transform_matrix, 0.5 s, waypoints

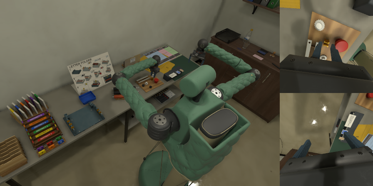R 489 -550 1109, 0 0 -100, 83 56 0, 110. L 744 -275 868, 0 0 -100, -99 -17 0, 29. Base. Camera -277 705 2052, 53 -44 -72, -55 -83 9
right matrix: -0.556 0.831 -0.005 0.489 0.831 0.556 0.001 -0.550 0.003 -0.003 -1.000 1.109; gripper: 0.110
left matrix: 0.170 -0.985 0.001 0.744 -0.985 -0.170 0.005 -0.275 -0.004 -0.002 -1.000 0.868; gripper: 0.029
base: 0.000 0.000 0.000

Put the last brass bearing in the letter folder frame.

right matrix: -0.556 0.831 -0.004 0.489 0.831 0.556 0.003 -0.550 0.005 -0.002 -1.000 1.108
left matrix: 0.170 -0.985 -0.009 0.743 -0.985 -0.170 0.005 -0.276 -0.007 0.008 -1.000 0.837
